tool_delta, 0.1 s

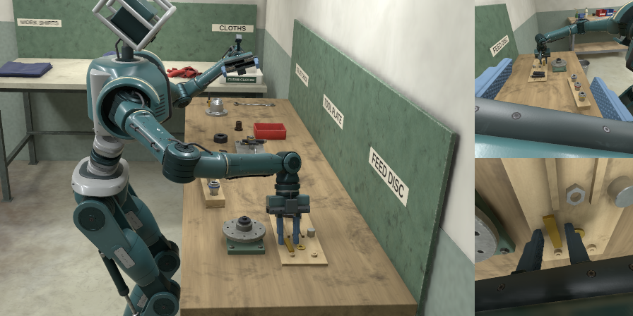R 166 734 1283, 6 94 -35, 99 0 17, 30. L 29 419 1951, 6 7 -100, -96 28 -4, 110. Base. Camera 758, 1 36 93, 100 -4 0

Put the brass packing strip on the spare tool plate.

R500500500500500500478 L500500500 B500500500
